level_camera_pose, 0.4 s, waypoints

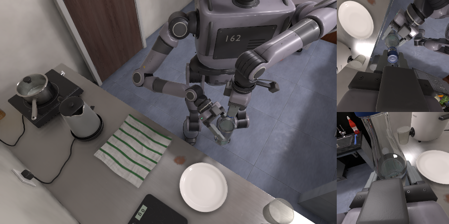R 208 742 389, 62 38 -69, -74 -2 -68, 67. L 201 591 399, 0 100 2, 35 -2 94, 29. Camera 877, -4 83 55, 100 4 0
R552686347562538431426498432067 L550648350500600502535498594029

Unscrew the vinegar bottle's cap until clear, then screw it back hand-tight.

R552685347562538431426498432057 L550647350500600501535499594000
